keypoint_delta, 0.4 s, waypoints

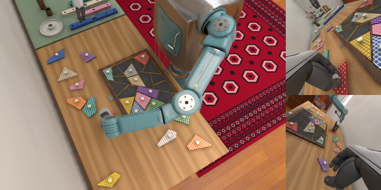R -324 804 920, 0 100 0, 7 0 -100, 25, tips 15 27 124, 21 67 125, 4 66 125. L -169 952 377, 0 100 0, 57 0 -82, 8, tips 15 -33 125, 21 -57 126, 4 -55 125. Base. Camera 986, -1 88 48, 100 1 0

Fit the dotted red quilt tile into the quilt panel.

R500500500500500505501500496t500500500i500500500m500500500 L506460547500500509501500488t500495499i500505499m500501499 B500500500
